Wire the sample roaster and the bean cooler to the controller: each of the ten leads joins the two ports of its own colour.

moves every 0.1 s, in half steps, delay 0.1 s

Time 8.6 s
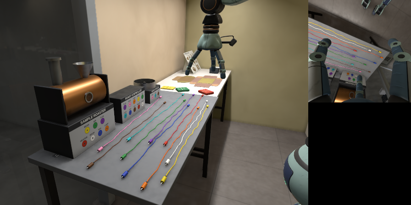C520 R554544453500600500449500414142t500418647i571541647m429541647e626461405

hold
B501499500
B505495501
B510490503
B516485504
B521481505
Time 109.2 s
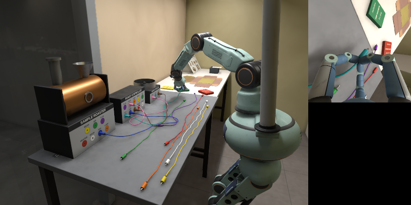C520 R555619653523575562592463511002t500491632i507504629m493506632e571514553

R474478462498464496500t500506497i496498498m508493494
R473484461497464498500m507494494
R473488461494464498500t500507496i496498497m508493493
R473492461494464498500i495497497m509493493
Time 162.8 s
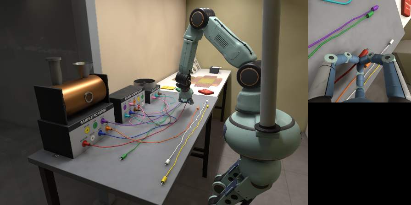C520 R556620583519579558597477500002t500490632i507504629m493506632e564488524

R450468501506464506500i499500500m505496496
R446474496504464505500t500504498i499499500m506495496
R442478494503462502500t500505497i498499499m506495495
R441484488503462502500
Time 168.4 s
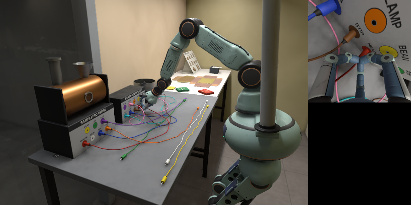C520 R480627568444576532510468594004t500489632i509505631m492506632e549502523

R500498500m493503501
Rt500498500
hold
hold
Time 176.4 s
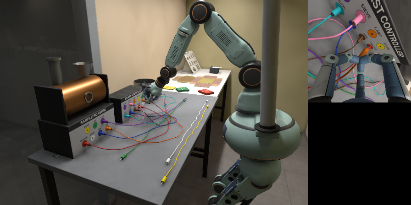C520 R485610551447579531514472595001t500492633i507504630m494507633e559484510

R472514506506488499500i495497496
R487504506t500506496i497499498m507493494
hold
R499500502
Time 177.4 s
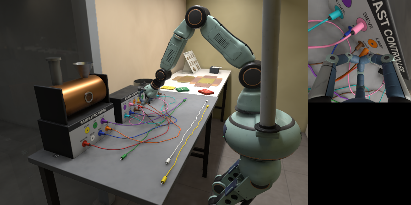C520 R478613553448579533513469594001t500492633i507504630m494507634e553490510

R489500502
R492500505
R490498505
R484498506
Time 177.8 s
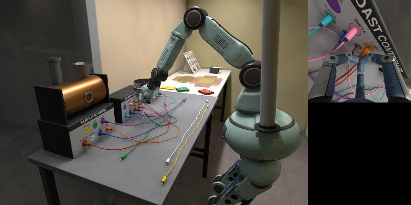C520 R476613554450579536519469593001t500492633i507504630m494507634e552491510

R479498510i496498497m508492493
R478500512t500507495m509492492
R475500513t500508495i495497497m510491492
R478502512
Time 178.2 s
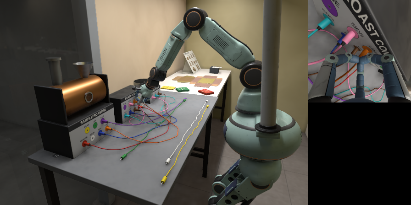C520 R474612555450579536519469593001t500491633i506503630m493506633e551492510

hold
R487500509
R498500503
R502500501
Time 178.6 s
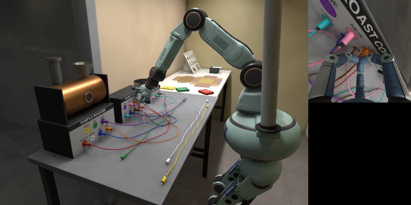C520 R474613555450579536519469593001t500491633i506503630m493506634e551492510

R503500499
R503500499
Ri496498497m509492492
Rt500507496i497499498m508493493
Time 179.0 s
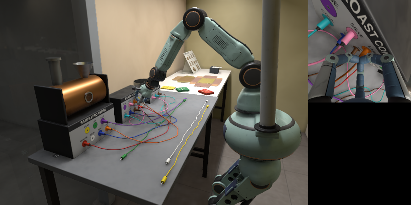C520 R474612555450579536519469593000t500492633i506503630m493506634e551491510

hold
Rt500506496
Rt500503497i500500499m504495495
Rt500496498i505503500m497499497
Rt500491500i508505502m492502499
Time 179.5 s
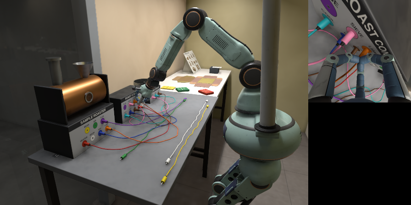C520 R474612555450579536519469593001t500492633i507504630m493507634e551491510

Rt500490500i508505502m491502499
Rt500494501m492503501
Rt500498500m497502500
hold
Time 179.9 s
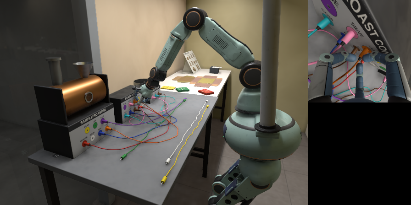C520 R474612555450579536519469593019t500482633i515509632m484509633e551491510

hold
hold
R503498499
R510484492
R521468482500496500500
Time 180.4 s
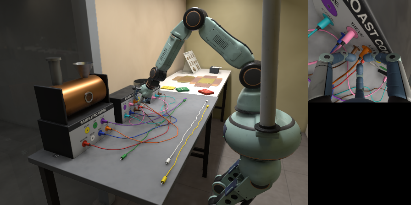C520 R475611554450579536519469593020t500482633i516509632m485509632e552490510

R535452468500486496500
R544440454500476488500
R545448441499468483500
R544462428498464484500
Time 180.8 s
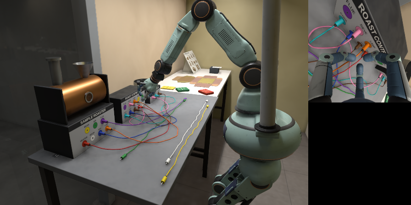C520 R482601547450581531505468594020t500482633i516509632m485509632e560482506

R540478426496464483500
R538488422495464485500
R536496421495464485500
R533502419493464486500
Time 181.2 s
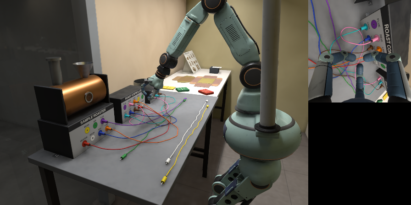C520 R492596528454587515474471592020t500482633i516509632m485509632e571472499

R530506420493462486500
R528508420493462488500
R528512420490464489500
R528512420488464492500
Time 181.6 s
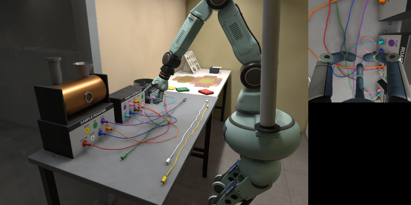C520 R498598510460592498447479582020t500482633i516509632m485509632e573470495

R529514419486464496500
R528516416485464497500
R529520414484464502500
R528522411484466506500
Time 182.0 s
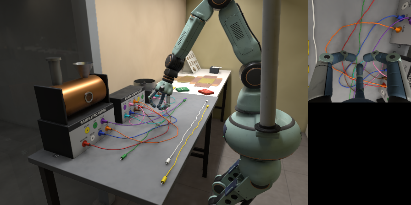C520 R505602491465591479427487567020t500482633i516509632m485509632e572470493

R527522413485468509500
R527524413486468510500
R527526413488470511500
R526530407490470515500
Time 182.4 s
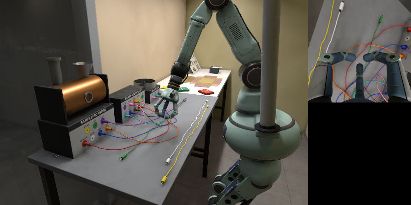C520 R512607472466586463414488550020t500482633i516509632m485510632e568473491

R527532406495468516500
R526534405499468516500
R523540405501468517500
R522544410504468517500
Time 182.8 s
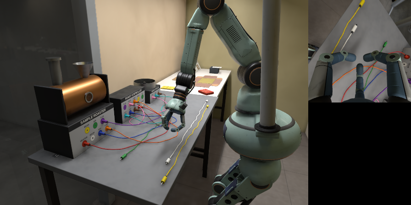C520 R518615450466582453407478529020t500482633i516509632m485510632e558478484

R514540430504474512500
R506534454505482508500
R501524472504490505500
R500512488
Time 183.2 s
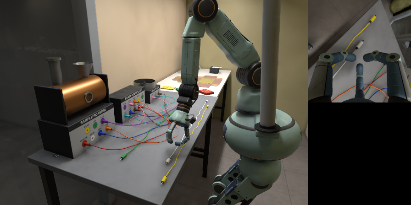C520 R520622439468581451405471514020t500482633i516509632m485510632e551485477

R500504496500498500500
hold
hold
R491524485499498502500
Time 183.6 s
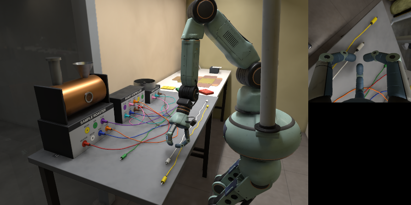C520 R520623438468581451405471513020t500482633i516509632m485510632e550485476

R479546470499496502500
R479552470
R487544480
R497532491
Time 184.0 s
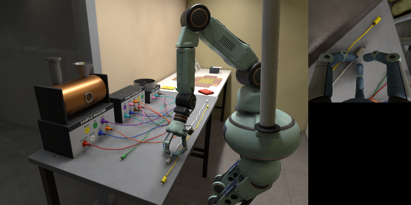C520 R516632433469581450405471512020t500482633i516509632m485510632e544493472

R498522496t500506500i496498500m504497500
R498512499
R497508501t500505500i496498500m504497500
R497508501t500504500i496498500m504497500
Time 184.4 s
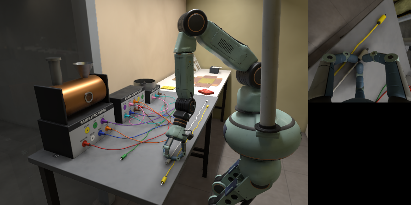C520 R516635432469581450405470512011t500488632i513508632m489507632e540497471

Ri500500501m504497500
R500508500t500501501i500499500m504497500
Rt500501500i498498499m501498499
Rt500502499i494496497m504497497
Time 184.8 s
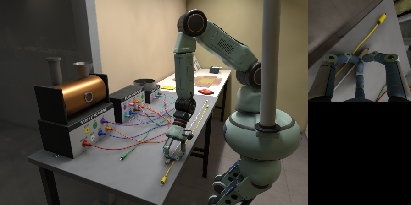C520 R516635433468581450405470512008t500490632i514508633m492506633e540498471

Rt500502498
hold
R496498500m503497497
R494480501501500503500
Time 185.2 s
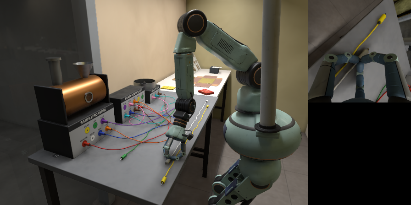C520 R516635432469581450405470512005t500490632i511506630m492506632e540498471

R484460506499506502500
R466442516499518494500t500504498i498498499m504496496
R452442524498526489500i498499499m505496496
R441448526500530486500t500504498i498499499
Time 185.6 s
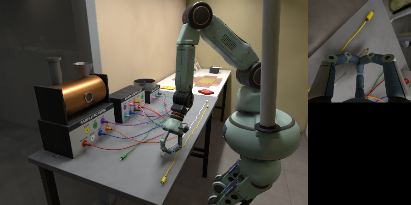C520 R509625436465581453406473523002t500491632i507504629m492506632e547488474

R433456526501534487500t500504498
R428462527505536489500
R429470528505534492500t500504498
R428474527506536494500
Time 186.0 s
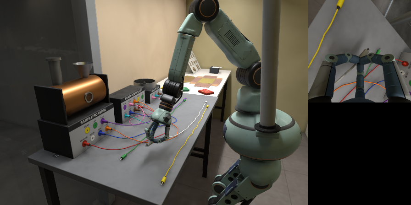C520 R494617442462585464413480545002t500491632i507504629m492506632e552483475

R429478526507536497500
R431482522507536497500t500505497i497498499m507494495
R431486522506536499500i496498498m507494494
R428490520504538500500t500506496i496497497m508493493
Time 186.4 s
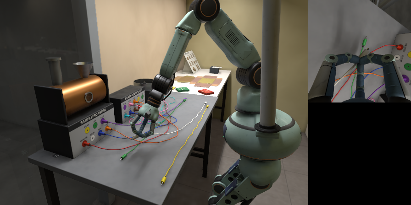C520 R479613447456588479428479566001t500491632i506504629m493506632e551484473

R429494518504538500500t500507496i496497497m509493493
R429498518504536500500
R432504518503536502500
R432512518503536502500
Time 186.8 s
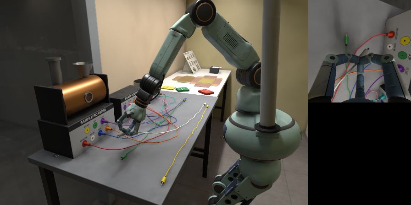C520 R464614451453588494448477582001t500492632i506504629m493507633e546490471

R433518516505538503500
R436524514504536505500
R441530514505536508500
R445534515503536509500
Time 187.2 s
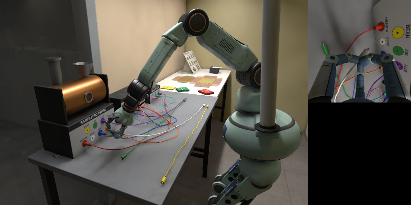C520 R452618455451587508470474592001t500492632i506504630m493507633e541497468

R448534514504534512500
R453534515505532515500
R460530515505530515500
R472520510502524511500
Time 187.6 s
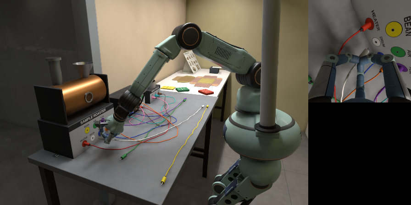C520 R441626459447581525499470595001t500492632i506504630m493507633e532513462

R482512505502514508500
R490506505501506506500t500505497i498498499m506494495
R493502503
hold
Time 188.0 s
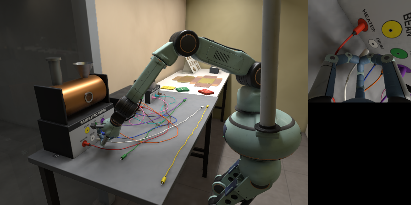C520 R438627460446579530507469595001t500492633i506504630m493507633e531516461

hold
R500500500
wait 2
R487500506501504503500
R475500510502510504500
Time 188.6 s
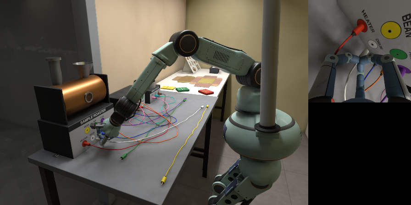C520 R436627460446578530508469595001t500492633i506504630m493507633e531517461

R477500509
R484500506501502503500
R485500509
R481500511t500506496i496498498m507493494
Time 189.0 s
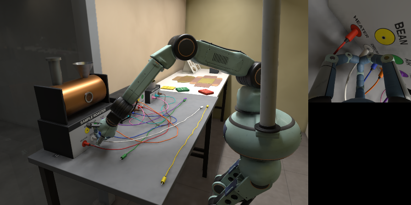C520 R433627462445577532512469594001t500491633i506504630m493506633e529520461

R478502512t500507496i496498497m508493493
R478500512t500508495i495497497m510493492
R480502513
hold
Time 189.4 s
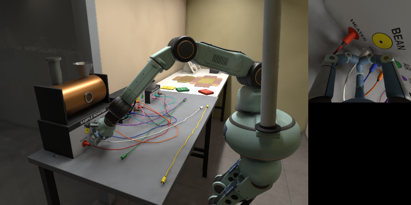C520 R431627462446577532511468594001t500491632i505503629m491506633e529522462

R491500506
R501502503
R504502500
R507502500
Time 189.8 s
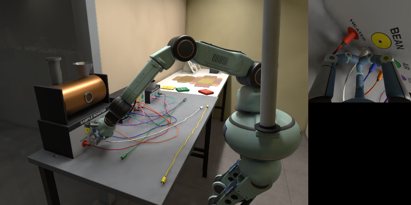C520 R431627463445577532511469594001t500491632i505503630m492506633e529521462

hold
Rt500506497i498499499m507494495
hold
Ri497498498
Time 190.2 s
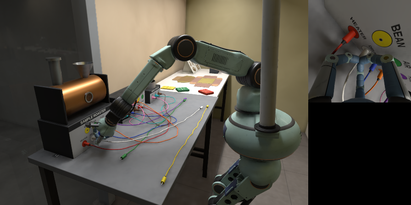C520 R432627463445577533512469594001t500492633i506504630m493507633e529521462

Ri497498498
Rt500502497i500500499m503496496
Rt500495499i505503501m497499498
Rt500491500i509505502m492502499
Rt500491500m491503500
Ri506503501m492503500
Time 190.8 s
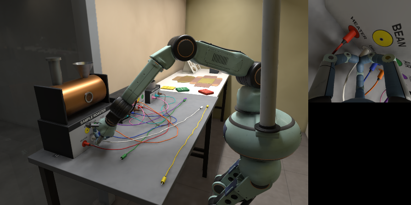C520 R432627462445577532512469594011t500485633i512507631m489507632e529521462

Ri503502501m497501500
hold
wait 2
R501498498
R510486495501498498500
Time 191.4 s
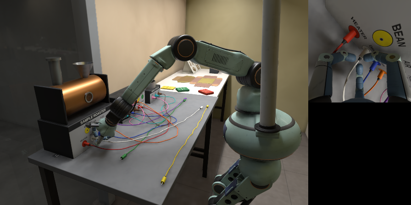C520 R432627462445577532512469594020t500482632i516509633m484509632e529520462

R519472489498498499500
R526462486488496504500
R530460486478494508500
R533462490471494508500
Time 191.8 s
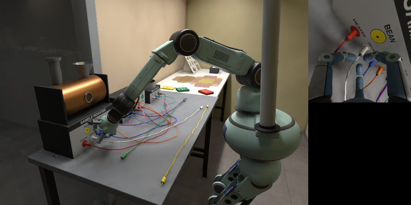C520 R436621460443578527510474596020t500482632i516509633m484509632e533510463

R535466489468494506500
R538468489464496501500
R541474491464498496500
R545480493464498493500
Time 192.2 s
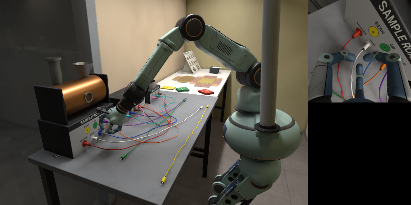C520 R444613457440580506507498600020t500482632i516509633m484509632e540498470

R548488493465498492500
R548494493466500490500
R547502494465502487500
R548508495466502486500
